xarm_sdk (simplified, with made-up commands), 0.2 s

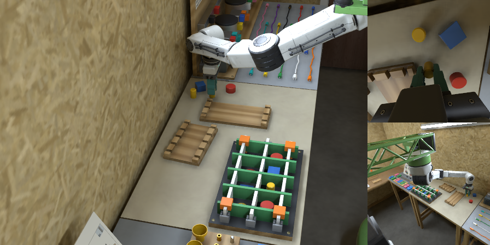R 874 -83 43, 0 0 -100, 2 -100 0, 22. Base. Camera 474 1520 1081, 25 -77 -59, -96 -28 -4
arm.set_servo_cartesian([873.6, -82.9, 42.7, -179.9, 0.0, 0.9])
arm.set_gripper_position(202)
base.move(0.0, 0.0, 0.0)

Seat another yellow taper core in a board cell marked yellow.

arm.set_servo_cartesian([861.9, -64.7, 68.6, -179.9, 0.1, 1.0])
arm.set_gripper_position(0)
base.move(0.0, -0.1, 0.0)
